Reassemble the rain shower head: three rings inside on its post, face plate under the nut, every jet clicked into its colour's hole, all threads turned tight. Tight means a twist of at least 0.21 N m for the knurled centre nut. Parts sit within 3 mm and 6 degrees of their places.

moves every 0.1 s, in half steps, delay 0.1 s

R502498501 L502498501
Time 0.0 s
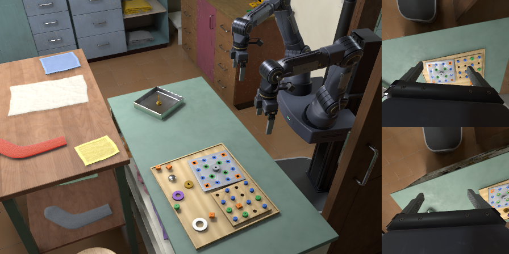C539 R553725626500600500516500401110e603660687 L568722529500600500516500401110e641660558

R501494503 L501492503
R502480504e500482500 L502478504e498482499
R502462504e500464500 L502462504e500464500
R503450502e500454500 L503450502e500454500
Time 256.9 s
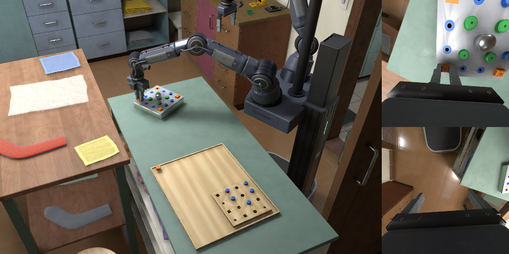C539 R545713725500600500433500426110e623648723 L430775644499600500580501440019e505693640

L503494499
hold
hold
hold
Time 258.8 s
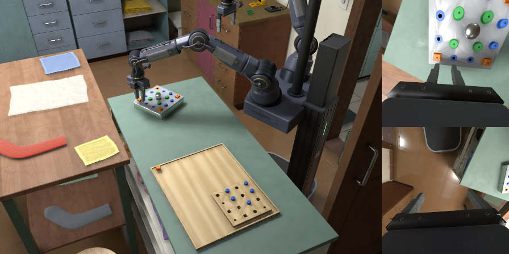C539 R545712724500600500433500426110e623647723 L433769632500600500583501444030e508684634

L533496391500478500500
L532496393500476500500
L533496389498474499500
L533498389498474499500
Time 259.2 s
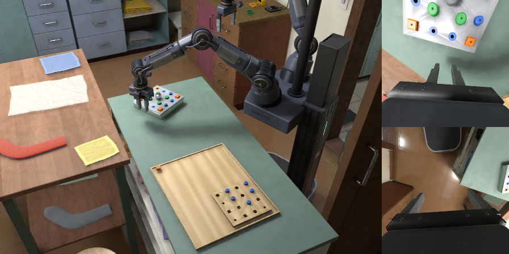C539 R545712724500600500433500426110e623648723 L440769609500600500591500459030e510679626

L535498389500472500500
L534498387500472500500
L532498393500472500500
L532498393500472500500
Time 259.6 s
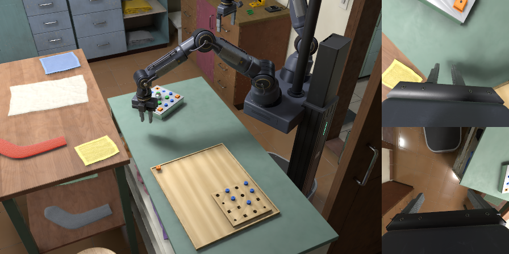C539 R545712724500600500433500426110e623648723 L446769586500600500598500478030e511678616

L533498389500472500500
L532498393500474500500
L535498391500474500500
L533498391497476501500
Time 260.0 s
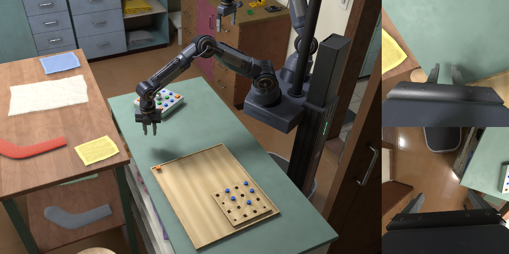C539 R545712724500600500433500426110e623648723 L452769563500600501600500498030e511680605

L533498389497478501500
L532500393500482500500
L533502391500486500500
L530512405
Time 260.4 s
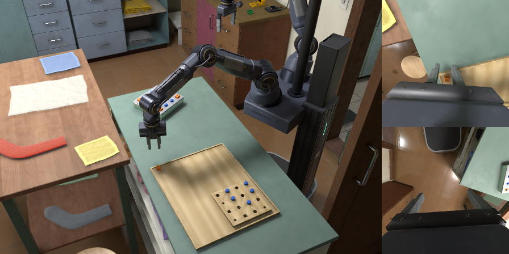C539 R545712724500600500433500426110e623648723 L459769540500600500599500511030e512687593

L526522418500498500500
L517526449
L511524474
L504512493499500502500
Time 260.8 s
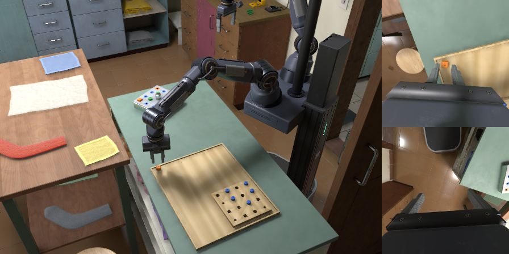C539 R545712724500600500433500426110e623648723 L462775528500600500599500512030e512694584

L503502499
hold
hold
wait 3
L503504499500498500500
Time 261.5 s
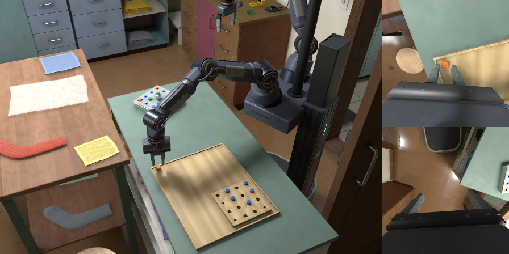C539 R545712724500600500433500426110e623648723 L462775528500600500599500512030e512694584

L503512497500496500500
L503522497
L503524499
L503522499
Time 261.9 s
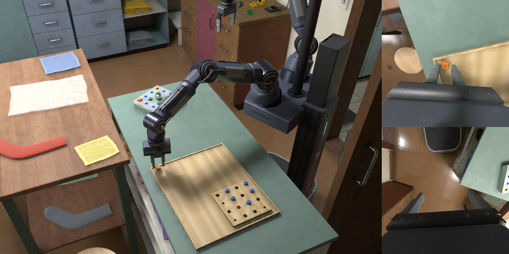C539 R545712724500600500433500426110e623648723 L462779527500600500599500514030e512697583

L503514499
hold
L502500501
L502498501500500500470
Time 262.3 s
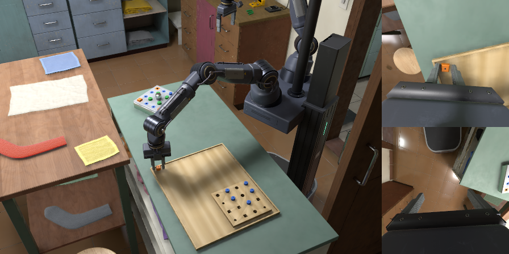C539 R545712725500600500433500426110e623648723 L462782527500600500599500514030e511698583

hold
hold
hold
hold
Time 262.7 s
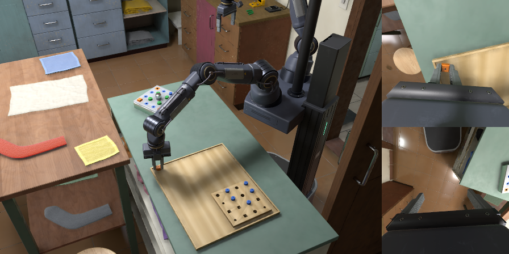C539 R545712725500600500433500426110e623648723 L462782527500600500599500514019e511698583

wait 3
L504486499
L504472501
L503452505
L502438511
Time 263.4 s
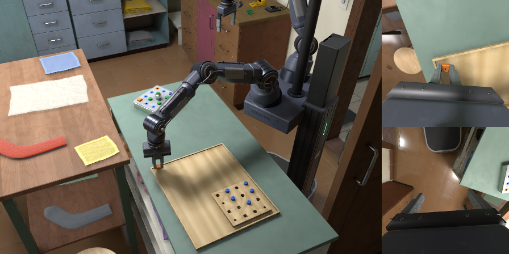C539 R545712724500600500433500426110e623648723 L462779527500600500599500514019e512697583

L499426534500506500500
L497428560500512500500
L496448587500514500500e505436565
L495470604500516500500
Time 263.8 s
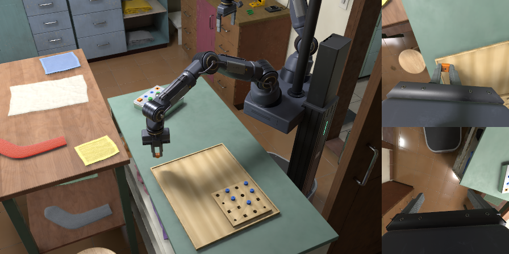C539 R545712725500600500433500426110e623648723 L461764536500600500600500509019e514683593

L494488612500518500500
L495494610500518500500
L496498613501520498500
L495498614501520498500
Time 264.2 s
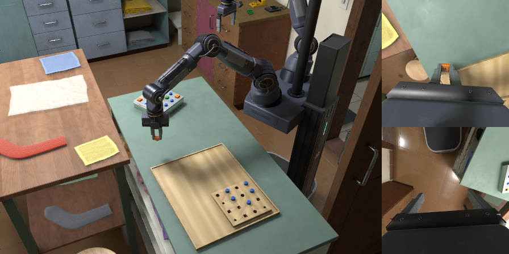C539 R545712725500600500433500426110e623648723 L460762556499600500600501498019e516674603

L494498612500520500500
L494498612502522501500
L494498612502522501500
L494498612500522500500
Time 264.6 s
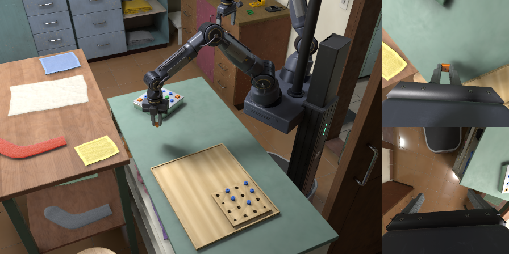C539 R545712725500600500433500426110e623648723 L458762583500600500598500480019e520666616

L494496612500522500500
L494496612500522500500
L494498612500522500500
L494498612502522501500
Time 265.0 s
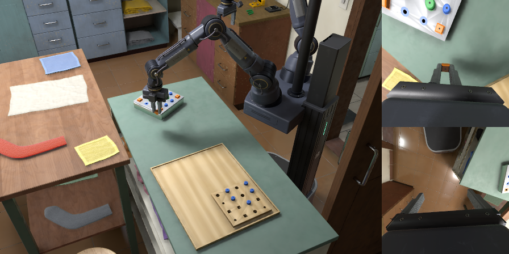C539 R545712725500600500433500426110e623648723 L456762606500600500594500465019e522664625

L495498614502522501500
L495498610500520500500
L494498612500518500500
L494498612500516500500
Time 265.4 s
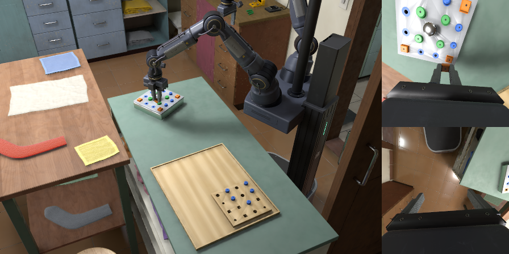C539 R545712725500600500433500426110e623648723 L454762630500600500587500451019e523665634

L494498612500516500500
L494498612500516500500
L495502610502510501500
L495508610502506501500
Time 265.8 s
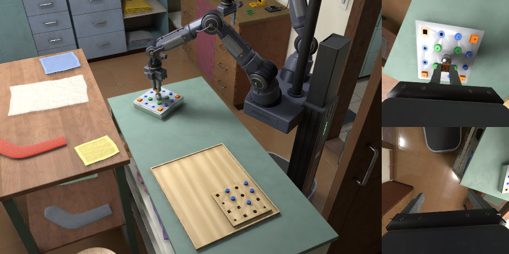C539 R545712725500600500433500426110e623648723 L453762650500600500582500443019e522667642

L495524595
L497538573
L498540544
L501530517
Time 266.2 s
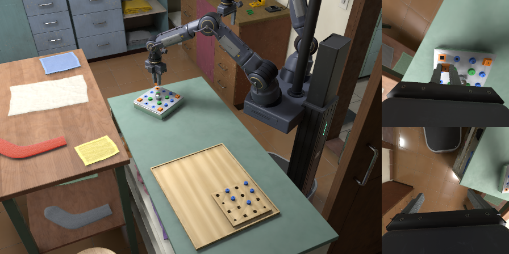C539 R545712725500600500433500426110e623648723 L451767670500600500580500440019e520675652

L501516503
hold
hold
hold
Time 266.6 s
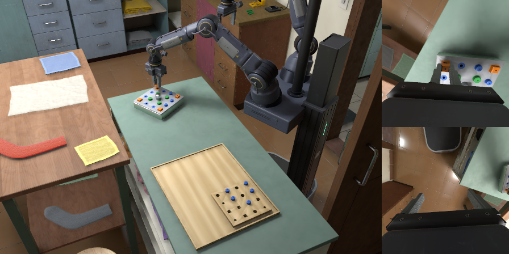C539 R545712725500600500433500426110e623648723 L451771672500600500580500441019e519677653

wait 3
L503504499
L503512499
L503518499
L503520499
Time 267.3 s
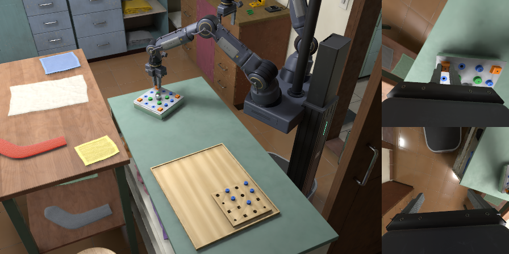C539 R545712725500600500433500426110e623648723 L451773672500600500580500441019e518678653

L503522499
L503528499
L503534499498500499500
L503538499
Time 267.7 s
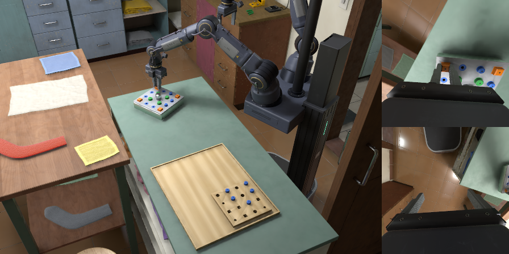C539 R545712725500600500433500426110e623648723 L451774672499600501580501440019e517679654

L503532499
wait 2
L503522497
L503514497
L503504497
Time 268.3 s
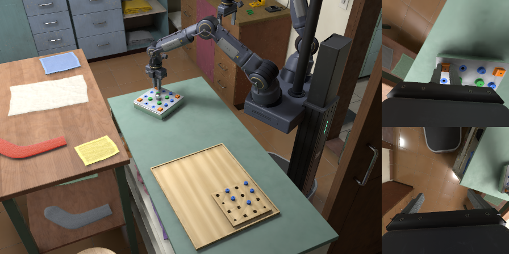C539 R545713725500600500433500426110e623648723 L451775672499600500580501440019e517679654

L503496499
L503494499
hold
hold
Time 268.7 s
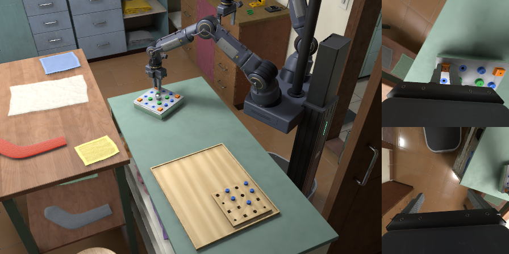C539 R545712725500600500433500426110e623648723 L451775672500600500580500440019e518679654

hold
L503494499500500500511
hold
hold
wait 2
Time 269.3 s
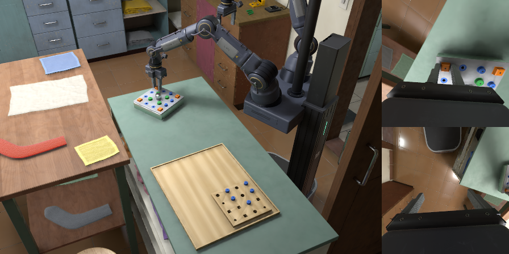C539 R545712725500600500433500426110e623648723 L451775672500600500580500440030e518679654

hold
hold
L504486499
L505470497
L510456482
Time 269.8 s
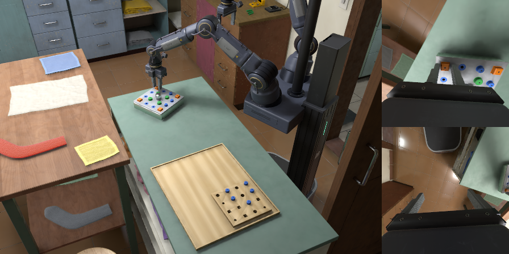C539 R545712725500600500433500426110e623648723 L451772672500600500580500440030e519677653

L520454465
L532464435500504500500
L545478410500506500500
L550490396500506500500
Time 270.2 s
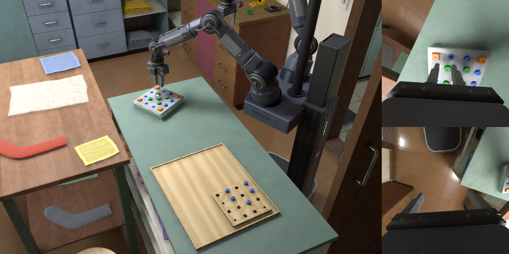C539 R545712725500600500433500426110e623648723 L457765659500600500579500439030e524667645

L550494395500506500500
L553498393500508500500
L552498395500508500500
L553498393500508500500
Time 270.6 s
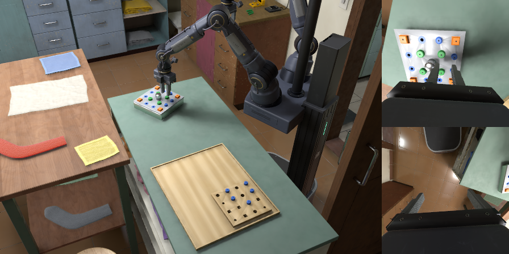C539 R545712725500600500433500426110e623648723 L467765638499600501576501435030e530658633

L553498393498510499500
L553498393498510499500
L550498395500510500500
L551498393500510500500
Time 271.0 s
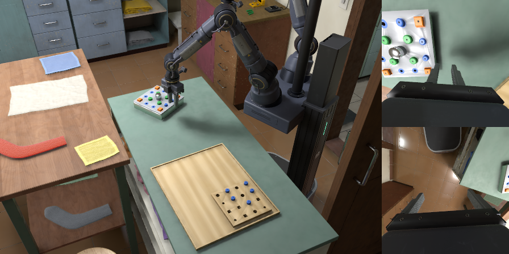C539 R545712725500600500433500426110e623648723 L476765618500600500571500430030e534654623

L552498395500510500500
L552498395498510499500
L552498395498510499500
L552498395500512500500
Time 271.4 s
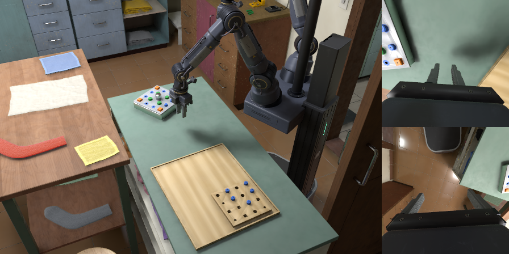C539 R545712724500600500433500426110e623648723 L486765596500600500566500425030e540651612

L553498393500512500500
L550498395500510500500
L550498395498510499500
L552498397498512499500
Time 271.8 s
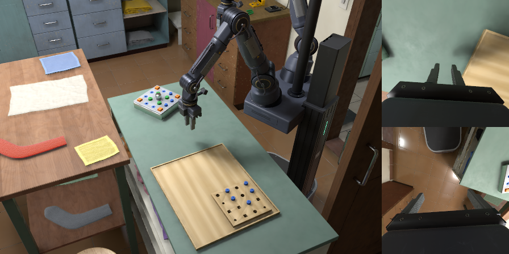C539 R545712724500600500433500426110e623648723 L498765571500600500559500419030e543651604

L552498395500512500500
L550498395500510500500
L551498393500510500500
L553500393500510500500
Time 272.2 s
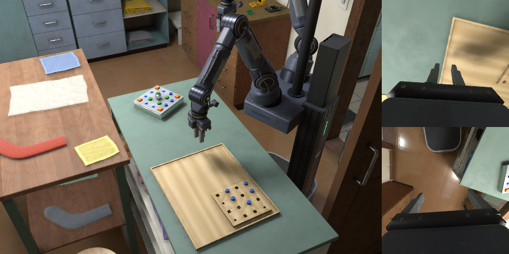C539 R545712724500600500433500426110e623648723 L508765549500600500553500415030e541654597

L553500393500508500500
L552498395497508501500
L552498397497508501500
L552498397500508500500
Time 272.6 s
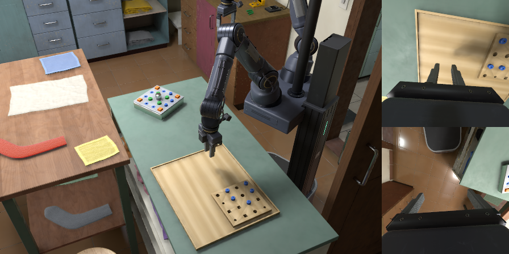C539 R545712724500600500433500426110e623648723 L519765527500600500548500412030e537661588

L552500395500506500500
L551502393
L550508396
L545526410
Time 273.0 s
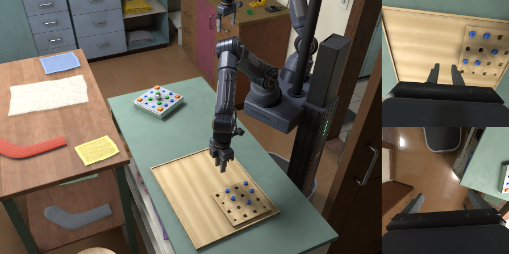C539 R545712724500600500433500426110e623648723 L529766505500600501545500411030e536671574

L536542432
L522542461
L510532482
L503516497
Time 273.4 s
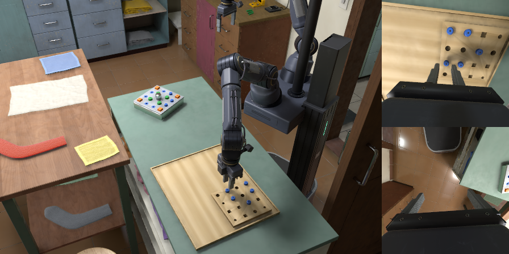C539 R545712724500600500433500426110e623648723 L534774495500600501545501411030e537681565

hold
hold
L500498500
L500498500500502500500
hold
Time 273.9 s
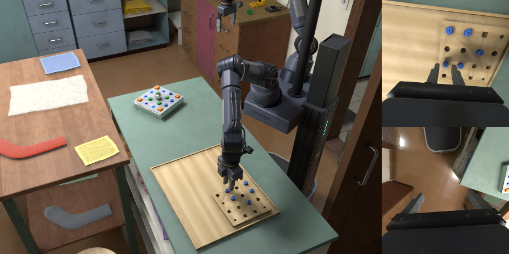C539 R545712724500600500433500426110e623648723 L534775495500600500545500411030e537681565

hold
hold
L504506501
L502514501
L503522499
